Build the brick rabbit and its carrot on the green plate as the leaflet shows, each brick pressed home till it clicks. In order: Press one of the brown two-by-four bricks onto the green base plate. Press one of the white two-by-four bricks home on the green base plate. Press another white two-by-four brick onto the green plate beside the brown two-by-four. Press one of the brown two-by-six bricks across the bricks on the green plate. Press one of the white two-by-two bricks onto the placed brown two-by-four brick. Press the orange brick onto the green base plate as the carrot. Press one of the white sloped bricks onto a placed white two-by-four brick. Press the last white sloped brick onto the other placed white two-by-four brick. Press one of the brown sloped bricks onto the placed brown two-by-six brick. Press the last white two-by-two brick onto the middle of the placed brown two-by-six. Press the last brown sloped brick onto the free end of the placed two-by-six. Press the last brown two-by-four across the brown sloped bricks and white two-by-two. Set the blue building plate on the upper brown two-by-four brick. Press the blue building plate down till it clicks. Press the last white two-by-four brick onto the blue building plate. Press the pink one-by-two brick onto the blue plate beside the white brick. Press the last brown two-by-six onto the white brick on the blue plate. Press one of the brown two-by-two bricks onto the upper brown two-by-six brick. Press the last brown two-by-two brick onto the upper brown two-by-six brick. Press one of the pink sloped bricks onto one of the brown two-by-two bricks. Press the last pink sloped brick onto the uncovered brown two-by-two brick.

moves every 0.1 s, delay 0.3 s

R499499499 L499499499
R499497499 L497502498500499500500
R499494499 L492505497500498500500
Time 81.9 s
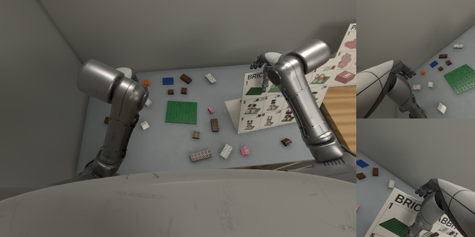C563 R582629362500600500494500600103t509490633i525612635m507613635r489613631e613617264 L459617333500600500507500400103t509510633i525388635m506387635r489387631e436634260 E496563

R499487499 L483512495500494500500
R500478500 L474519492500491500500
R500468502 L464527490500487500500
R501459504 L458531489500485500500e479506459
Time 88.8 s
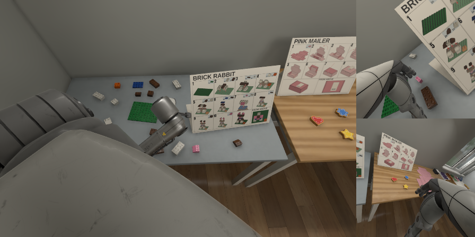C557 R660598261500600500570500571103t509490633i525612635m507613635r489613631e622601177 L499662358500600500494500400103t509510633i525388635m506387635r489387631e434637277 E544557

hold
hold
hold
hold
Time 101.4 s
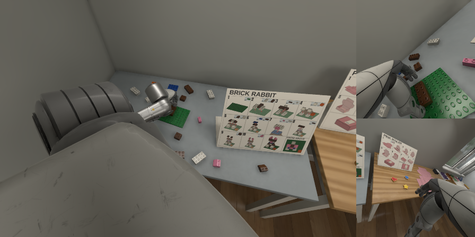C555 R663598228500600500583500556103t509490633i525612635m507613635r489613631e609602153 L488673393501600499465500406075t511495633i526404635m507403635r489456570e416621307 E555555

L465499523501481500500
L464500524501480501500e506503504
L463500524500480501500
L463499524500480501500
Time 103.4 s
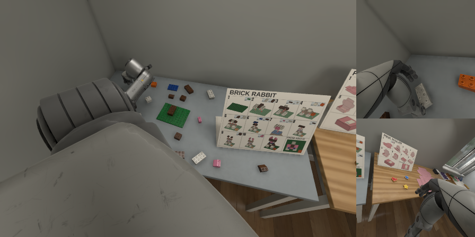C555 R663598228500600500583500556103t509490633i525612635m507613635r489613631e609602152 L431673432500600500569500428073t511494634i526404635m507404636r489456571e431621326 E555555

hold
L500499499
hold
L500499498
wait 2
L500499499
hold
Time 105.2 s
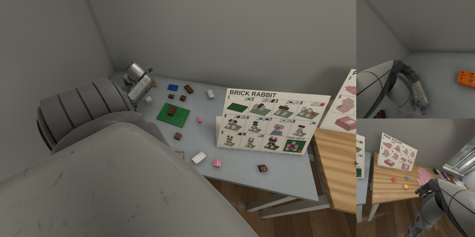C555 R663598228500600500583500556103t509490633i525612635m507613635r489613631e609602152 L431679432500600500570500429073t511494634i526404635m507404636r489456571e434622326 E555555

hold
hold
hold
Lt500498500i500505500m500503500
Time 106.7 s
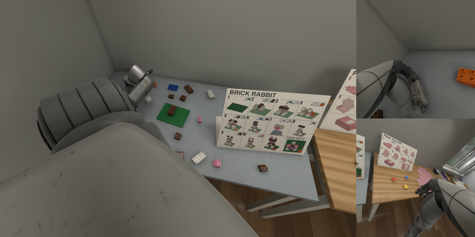C555 R663598228500600500583500556103t509490633i525612635m507613635r489613631e609602152 L431681432500600500570500429060t512490634i526414635m507413636r489456571e434622326 E555555

Lt505452486r500500497
L499500499t504452485m499525492r500500497
Lt504452485r500499497
Lt504452485r500499497
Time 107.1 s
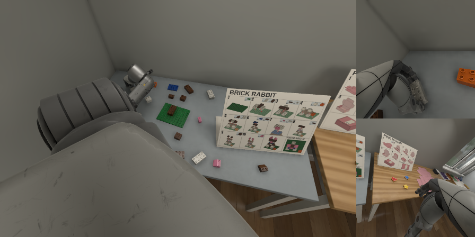C555 R663598228500600500583500556103t509490633i525612635m507613635r489613631e609602152 L431681432500600500570500429057t512487634i526414635m507414635r489456567e434622326 E555555

L500498499t504452485r500499497
L500494499t504452485r500499498
L500488499t504452485
L500482498t504452485r500499499
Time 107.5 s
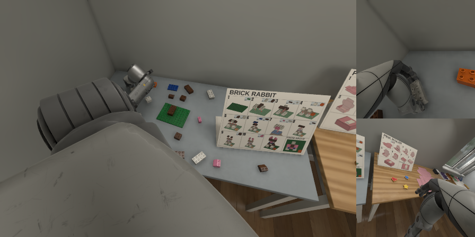C555 R663598228500600500583500556103t509490633i525612635m507613635r489613631e609602152 L431681432500600500570500429057t512487634i526414635m507414635r489455562e434622326 E555555

L505479495500503500500t504452485
L512479490500506500500t504452485
L521483483500510500500t504452485
L528489477500514500500t504452485e487505480
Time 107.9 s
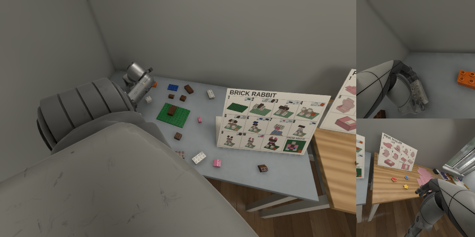C555 R663598228500600500583500556103t509490633i525612635m507613635r489613631e609602152 L431676431500600500570500429057t512487634i526414635m507414635r489454560e433622325 E555555

L534494472500518500500t504452485
L536496470499519500500t504452485
L537497470499519499500t504452485
L537497470500519499500t504452485
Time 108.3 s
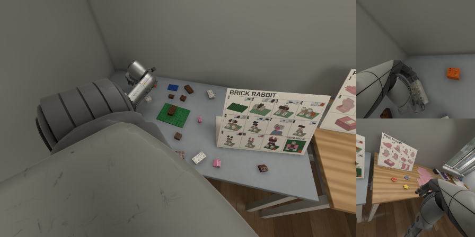C555 R663598228500600500583500556103t509490633i525612635m507613635r489613631e609602152 L439670426500600501560501420057t512487634i526414635m507414635r489454560e429623320 E555555

L538498470500520499500t504452485e489501482
L538498470499520499500t504452485e489499485
L538498470499520499500t504452485e491499488
L538497470499520499500t503452485e492499489
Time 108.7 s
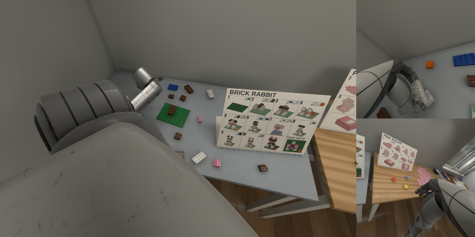C555 R663598228500600500583500556103t509490633i525612635m507613635r489613631e609601152 L454669414499600501537501407057t512487634i526414635m507414635r489454560e425625310 E555555

L538497469499519499500t503452485e493499491
L538497470500519499500t503452485e494498493
L537498470500520499500t503452485
L537498470499520499500t503452485
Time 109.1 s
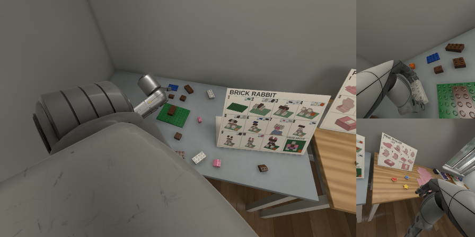C555 R663598228500600500583500556103t509490633i525612635m507613635r489613631e609602153 L469668402499600500510500401057t512487634i526414635m507414635r489454560e421625304 E555555

L536499471499519499500t503452485
L533501474499517499500t503452485
L526506479500514499500t503452485
L519511485500510499500t503452485
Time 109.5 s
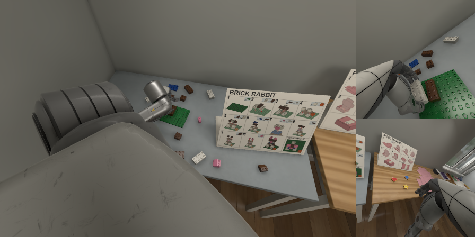C555 R663598228500600500583500556103t509490633i525612635m507613635r489613631e609602153 L487667389500600500480500402057t512487634i526414635m507414635r489454560e419625302 E555555

L510516491500506500500t503452485
L504518496t503452485
L500516499t503452485
L499511500t503452485
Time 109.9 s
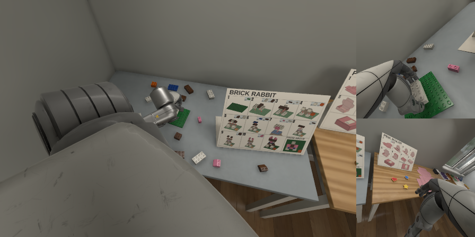C555 R663598228500600500583500556103t509490633i525612635m507613635r489613631e609602153 L496670381500600500463500407057t512487634i526414635m507414635r489454560e419625301 E555555

L499506500t503452485
Lt503452485
Lt503452485
Lt503452485
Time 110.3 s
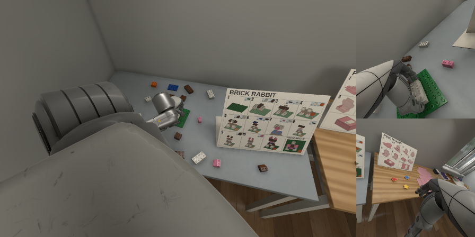C555 R663598228500600500583500556103t509490633i525612635m507613635r489613631e609602153 L497676381500600500462500408057t512487634i526414635m507414635r489454560e420626299 E555555

Lt503452485
Lt502452485
Lt502452485
Lt502452485
Lt502452485
Lt502452485
Lt502452485
Lt502452485
Lt502452485
Lt502452485
Lt502452485
Lt502452485
L498500500t502452485
L497500501499499499500t502452485
L495501501t502452485
L494502501499499499500t502452485
L494503501500499499500t502452485
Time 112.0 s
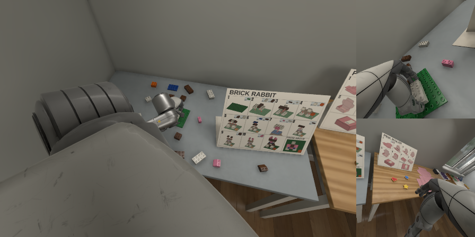C555 R663598228500600500583500556103t509490633i525612635m507613635r489613631e609602153 L497677381500600500462500407057t512487634i526414635m507414635r489454560e420626299 E555555

L496502501t502452485
L498502500t501452485
L499501501t501452485
L500501501t501452485
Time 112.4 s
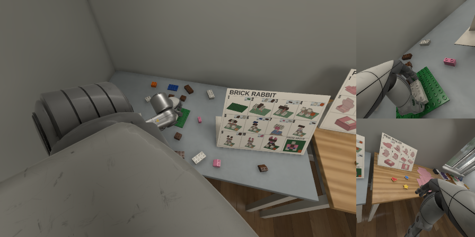C555 R663598228500600500583500556103t509490633i525612635m507613635r489613631e609602153 L495678382502600499464500407057t512487634i526414635m507414635r489454560e420626299 E555555

Lt501452485m500524493
L501500499t501452485
L500500497t501452485
L499500497t501452485
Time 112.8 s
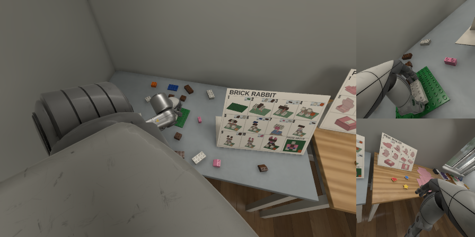C555 R663598228500600500583500556103t509490633i525612635m507613635r489613631e609602153 L495678382502600499464500407057t512487634i526414635m507414635r489454560e420626299 E555555

L498500498t501452486
L498501500t501452486
L498503501t501452486
L499506501t501452485
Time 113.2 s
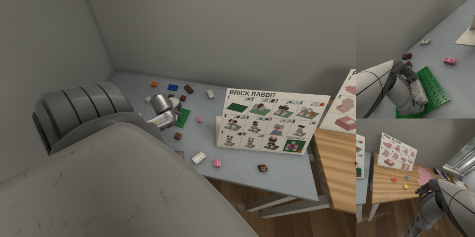C555 R663598228500600500583500556103t509490633i525612635m507613635r489613631e609602153 L495678381502600499464500407057t512487634i526414635m508414635r489454560e420626298 E555555

L499508501t501452485
L499511501t501452485
L498514500t502451485
L498515500t505451486m498523493
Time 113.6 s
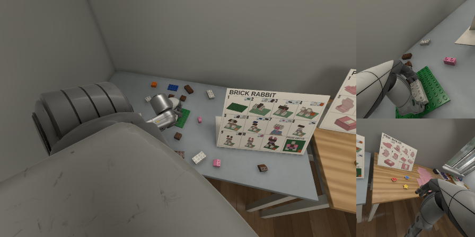C555 R663598228500600500583500556103t509490633i525612635m507613635r489613631e609602153 L495679382502600500464500407057t512488634i527415635m508414635r489454560e420626299 E555555

L498514500t505451486
L498512500t505451486
L498510500t505451486
L498507500t505451486e498499501
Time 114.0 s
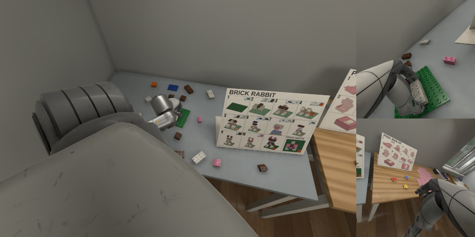C555 R664599228500600500583500556103t509490633i525612635m507613635r489613631e609602154 L495680383502600500464501407057t512489634i526416635m507415635r489454560e421627300 E555555

L498504500t505451486e497499501
L498502500t505451486
Lt505451486
L498502500t505451486
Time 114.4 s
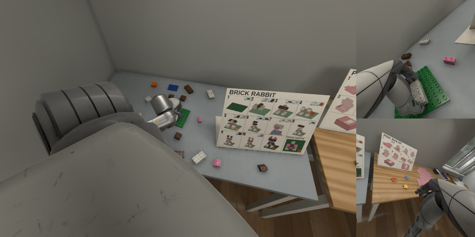C555 R664598228500600500583500556103t509490633i525612635m507613635r489613631e609602154 L495679382502600500463500407057t512489634i526416635m507415635r489454560e420626300 E555555

Lt505451486
Lt505451486
Lt503462492i498518497m499518495
Lt501487499i499506499m500506499
L498501500t500501500i500499500m500500501
Lm500499500
L498500500
Lt500499500i500499500m500499500
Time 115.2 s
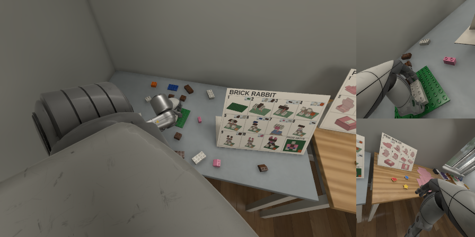C555 R663598228500600500583500556103t509490633i525612635m507613635r489613631e609602153 L495679382502600500463500407058t512490634i526415635m507414635r489454560e419626299 E555555

L499498500t500502500i500497500m500497500
L500496499t499505500i500493500m500493500r500501503
L500492499t499505500i500491500m500491500r500502506
L500486499t500503500r500503507
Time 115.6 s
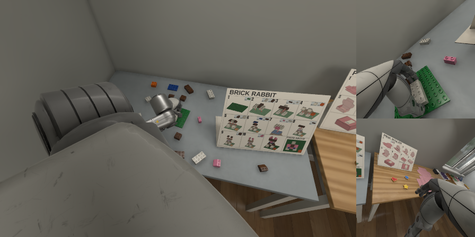C555 R663598228500600500583500556103t509490633i525612635m507613635r489613631e609602153 L495679382502600499464500407062t512491634i526413635m507413635r489454560e419626299 E555555

L500481498t500499500i499498500m499498500r500501506
L503480491500502500500r500500505
L507482482500505500500m500501500r500500503
L514488470500508500500t500499500r500500502
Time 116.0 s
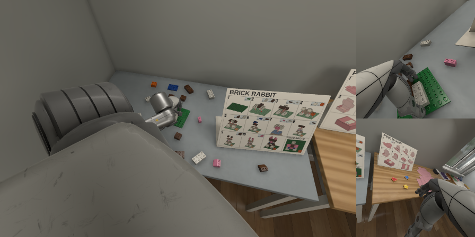C555 R663598228500600500583500556103t509490633i525612635m507613635r489613631e609602153 L495675381502600499464500407076t511496634i526404635m507404635r489457567e419625299 E555555

L518494460500511500500
L521498453500512500500
L522499451499513500500
L523500450499513500500e498501488
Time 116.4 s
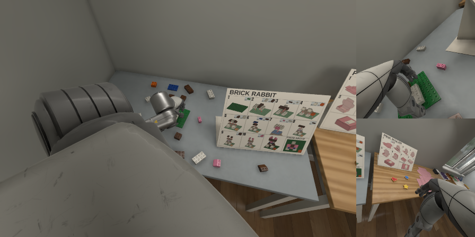C555 R663598228500600500583500556103t509490633i525612635m507613635r489613631e609602153 L499669373501600500456500410074t511494634i525405635m507404635r489456571e417624298 E555555

L523501450500514500500
L523501449500514500500
L522501449499513500500
L522501450499513500500
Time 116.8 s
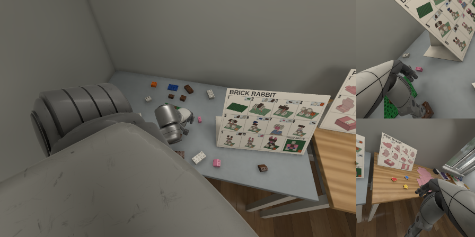C555 R663598228500600500583500556103t509490633i525612635m507613635r489613631e609602153 L508669353501600500441500419073t511494634i525405635m507404635r489456571e416625292 E555555

L521502453500513500500
L518504461500511500500
L513506470499508500500
L507507482499505499500
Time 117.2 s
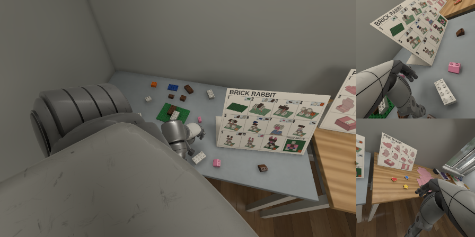C555 R663598228500600500583500556103t509490633i525612635m507613635r489613631e609602153 L519670330500600500425500434073t511494634i525405635m507404635r489456571e418627284 E555555

L503506491
L500504498
hold
hold
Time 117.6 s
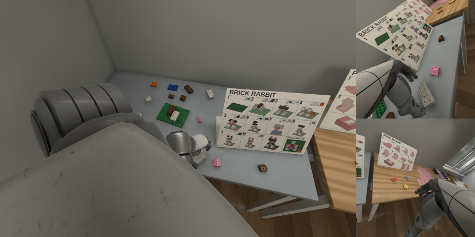C555 R663598228500600500583500556103t509490633i525612635m507613635r489613631e609602153 L523672322500600500420500440073t511494634i525405635m507404635r489456571e419628282 E555555

hold
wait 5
L499503500
L499507500
L499511500
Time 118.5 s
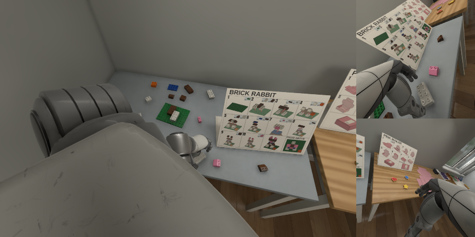C555 R663598228500600500583500556103t509490633i525612635m507613635r489613631e609602153 L523673322500600500420500440073t511494634i525405635m507404635r489456571e419628281 E555555

L499512500
L499512500
L499510501
L499507501
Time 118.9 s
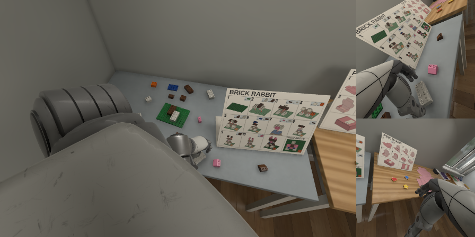C555 R663598228500600500583500556103t509490633i525612635m507613635r489613631e609602153 L523677322500600500420500440073t511494634i525405635m507404635r489456571e419628280 E555555

L499505500
Le500500505
L499501500500500501500
hold
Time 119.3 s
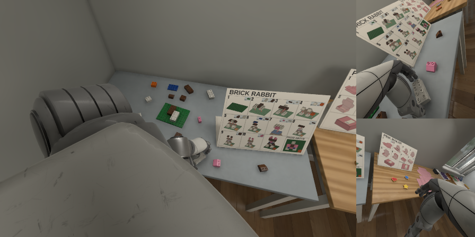C555 R663598228500600500583500556103t509490633i525612635m507613635r489613631e609602153 L523680322500600500420500440073t511494634i525405635m507404635r489456571e419628280 E555555

hold
L499499499t500497500i500502500m500502500
Lt501494500i500505500m500505500
L499500500i500505500m500505500
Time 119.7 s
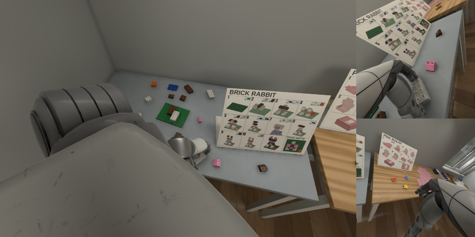C555 R663598228500600500583500556103t509490633i525612635m507613635r489613631e609602153 L523681322499600500420499440073t511494634i525405635m507404635r489456571e419628281 E555555

Lt501495500i500505500m500505500
L499500500t501495500i500505500m500505500
Lt500500501i500505500m500505500
Lt500491500m500504499
Lt502472496i499511499m499511497r500500497
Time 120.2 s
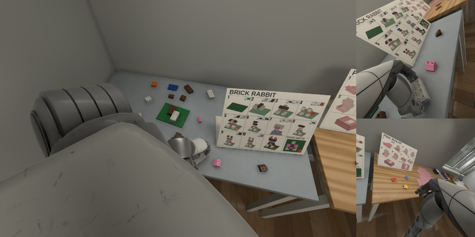C555 R663598228500600500583500556103t509490633i525612635m507613635r489613631e609601153 L523681322499600500420499440061t512488634i525411635m507411636r489456571e419628281 E555555

Lt504455488i498519497m499518495
Lt505452486i498522496m499522494r500500497
Lt505452485i498525495m499524493r500500497
L499500500t505452485r500500497
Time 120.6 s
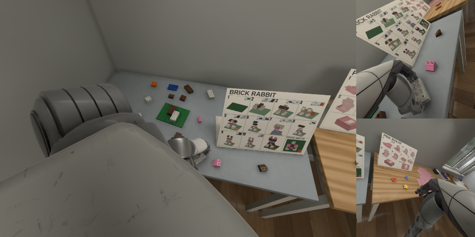C555 R663598228500600500583500556103t509490633i525612635m507613635r489613631e609601153 L523681322499600500420499440057t513486634i525412635m507412635r489456569e419628281 E555555

Lt505452485r500500497
Lt505452485r500499497
Lt505452485r500499497
Lt504452484r500499497
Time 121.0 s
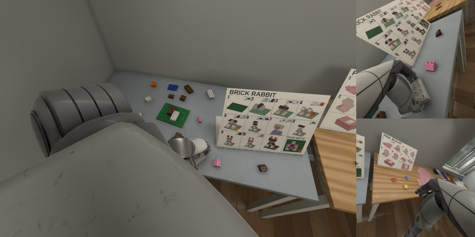C555 R663598228500600500583500556103t509490633i525612635m507613635r489613631e609602153 L523681322499600500420499440057t513486634i525413635m506412635r489456565e419628281 E555555

L499499500t504452484
L499496500t504452484r500499498
L499492500t504453485m500525493
L498486502t504453485r499499499
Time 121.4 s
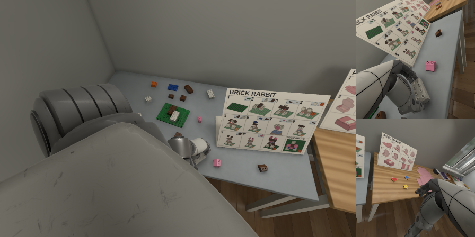C555 R663598228500600500583500556103t509490633i525612635m507613635r489613631e609602153 L523681322499600500420499440057t513485634i525412635m506412635r489455561e419628281 E555555

L496480505t504453485
L491479513500497499500t504453484r500499500
L484482522500495500500t504453484
L475487533500492500500t504453485
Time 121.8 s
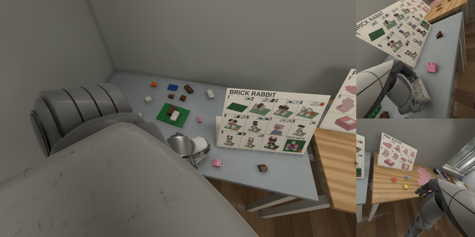C555 R663598228500600500583500556103t509490633i525612635m507613635r489613631e609602153 L523677322499600500420499440057t513486634i525413635m507412635r489454560e419628282 E555555

L470492542500490500500t504453485
L467495547500489500500t504453485
L466497549500489500500t504453485m499524493
L465497549501489501500t504453485
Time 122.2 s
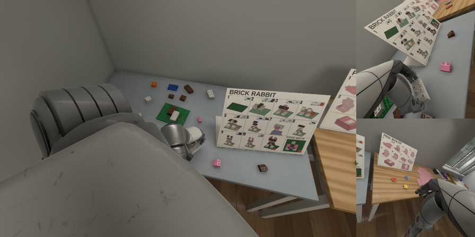C555 R663598228500600500583500556103t509490633i525612635m507613635r489613631e609602153 L515670333500600500425500433057t513486634i525413635m507412635r489453560e415625286 E555555

L465497549501489501500t504453485
L466496548501489500500t504453485e489488517
L466496549501489500500t504453485e490488517
L466496549501489500500t504453485e493489517
